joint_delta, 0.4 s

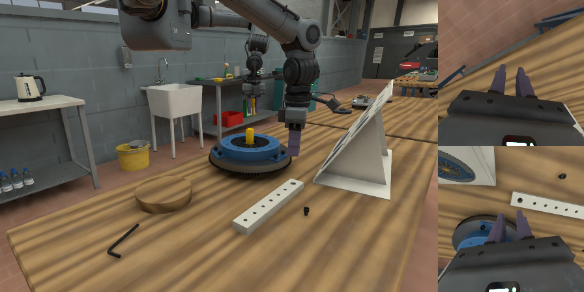R joints 92 45 -122 81 -60 6 -46, 529 -359 970, 0 0 -100, -12 -99 0, 25. L joints 89 28 -116 115 -66 -12 107, 366 122 977, 0 0 -100, 92 38 0, 25. Torso joints 558. Base. Camera 484 -1049 1218, -22 92 -33, 97 23 -2

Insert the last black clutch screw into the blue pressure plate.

R443488471284543595036500 B500500500
